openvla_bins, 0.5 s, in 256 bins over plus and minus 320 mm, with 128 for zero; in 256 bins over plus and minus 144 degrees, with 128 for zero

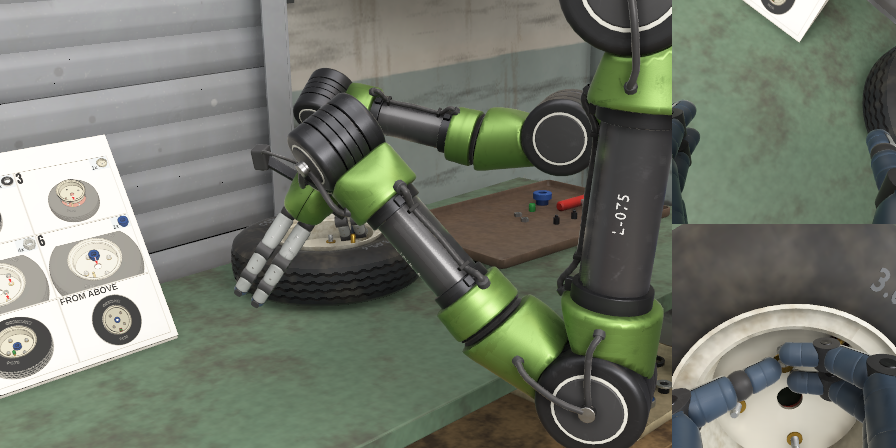R 33 22 1453, 18 96 21, -13 24 -96, 1, tips 0 -11 129, 12 6 130, -12 9 130. L -68 40 1107, -42 69 59, 36 -47 81, 126, tips 0 75 146, 12 -74 146, -12 -74 146. Base. Camera 505, -4 -96 -29

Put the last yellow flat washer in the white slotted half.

128 130 128 128 128 128 0 128 128 128 128 128 128 128 128 128 128 128 128 128 128 128 255 128 128 128 128 128 128 128 128 128 128 128 128
